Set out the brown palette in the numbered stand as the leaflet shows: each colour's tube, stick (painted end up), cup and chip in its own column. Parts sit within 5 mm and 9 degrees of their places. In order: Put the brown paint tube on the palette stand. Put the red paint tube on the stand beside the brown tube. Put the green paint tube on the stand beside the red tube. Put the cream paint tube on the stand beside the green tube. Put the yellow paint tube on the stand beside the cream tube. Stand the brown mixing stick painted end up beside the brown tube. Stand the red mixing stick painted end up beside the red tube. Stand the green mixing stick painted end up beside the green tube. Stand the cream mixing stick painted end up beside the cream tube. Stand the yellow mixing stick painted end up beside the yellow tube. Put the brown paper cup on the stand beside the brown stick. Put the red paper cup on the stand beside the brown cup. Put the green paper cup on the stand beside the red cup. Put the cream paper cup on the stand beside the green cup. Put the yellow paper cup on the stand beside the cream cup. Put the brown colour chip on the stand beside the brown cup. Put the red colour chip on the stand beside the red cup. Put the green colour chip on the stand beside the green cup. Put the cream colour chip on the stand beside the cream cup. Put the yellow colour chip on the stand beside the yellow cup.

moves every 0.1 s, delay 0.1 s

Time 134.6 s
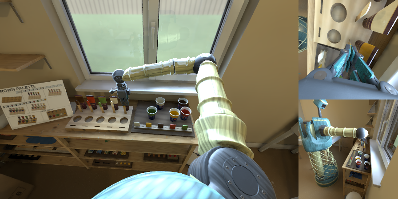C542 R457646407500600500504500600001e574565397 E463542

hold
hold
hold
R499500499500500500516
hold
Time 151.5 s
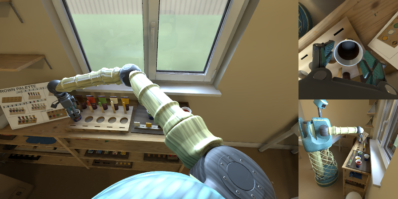C542 R362656394500600500439500579084e479572384 E463542

R512450500
R523454501
R534462501
R544474502499501499514e545485517
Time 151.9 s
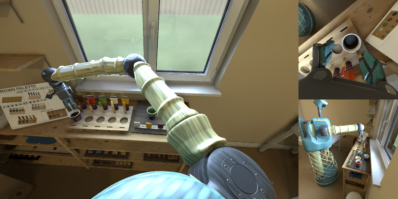C542 R367635394499600500439500579084e487560387 E463542

R551488502499502499500
R554499502499502499500
R554503502500502500500
R554505501
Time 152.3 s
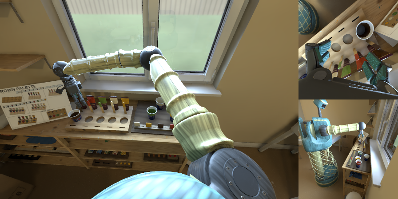C542 R385629395500600500440500580098e508555394 E463542

R555506501499501499500
R555505502499502499500
R555505502e551502505
R555505501499501499500e552504503
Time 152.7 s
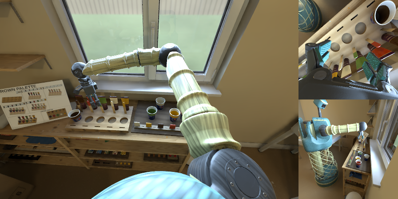C542 R411630396499600501443499582098e531553399 E463542

R554506501499501499500e552505501
R554505502499502499500e552506499
R554505502
R555505501499501499500
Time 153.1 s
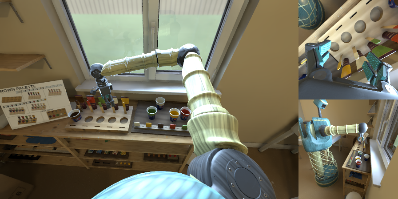C542 R434632397499600500444499583098e554555399 E463542

R555505501500501499500
R554505501500501499500
R554506501499502499500
R554506502
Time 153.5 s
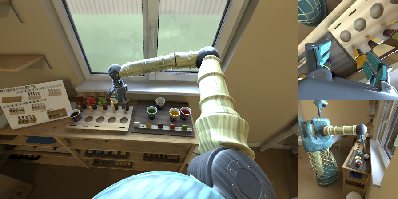C542 R455634398499600500445499584098e577557395 E463542

R554505502500501499500e552512482
R554504501500501499500e552513479
R554505501500502499500e552513476
R554505501
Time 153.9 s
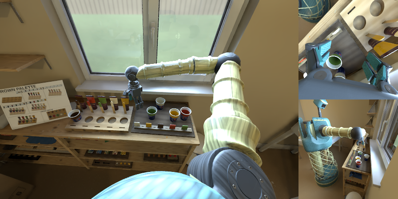C542 R481636399500600500447500585098e600562387 E463542

R554505501
R554505501499501499500
R554505501499502499500
R553505502500502500500
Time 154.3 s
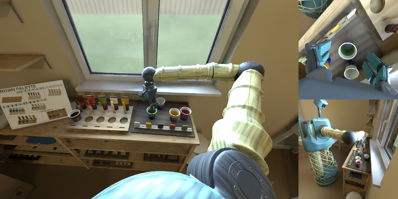C542 R505639399500600500449500586098e622567375 E463542

R553505502500502500500
R554505501500502499500
R553506501500502499500
R553507501500503499500
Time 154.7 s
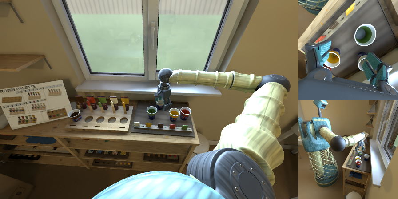C542 R528641400499600500451500587098e641575358 E463542

R553508501
R553509501
R553511501500501499500e524514458
R548513501e520510462
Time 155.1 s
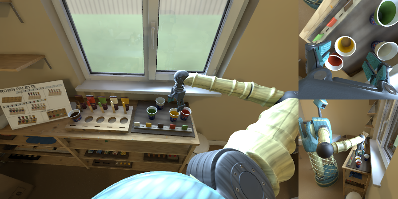C542 R551644401499600500454500589098e655584339 E463542

R542515501e515506469
R530515501e510506478
R517514500e505504488
R506510500
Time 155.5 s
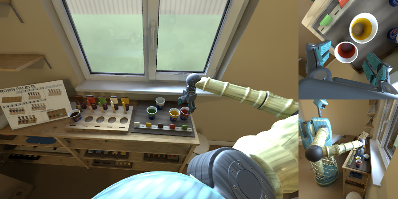C542 R569651402499600500454500589098e662587324 E463542

R501507500
R499503499
hold
hold
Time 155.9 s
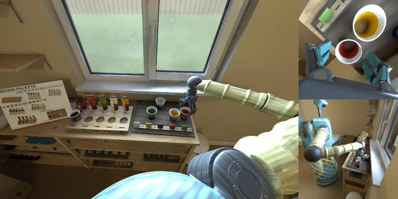C542 R571654402500600500454500589098e662588323 E463542

hold
hold
hold
hold
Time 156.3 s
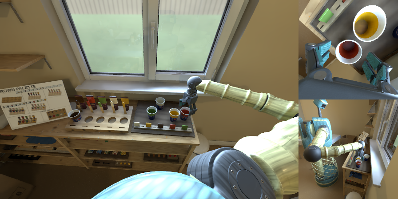C542 R571654402500600500454500589098e662588323 E463542

R500504501500500500493
R499509502
R499513501
R499513500500499500500
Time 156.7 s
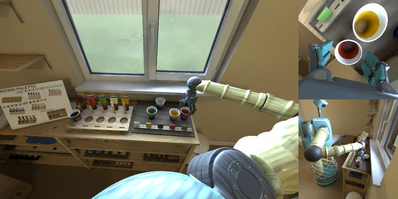C542 R571656403500600500454500589091e662587324 E463542

R500510500
R500506499
hold
R499500500
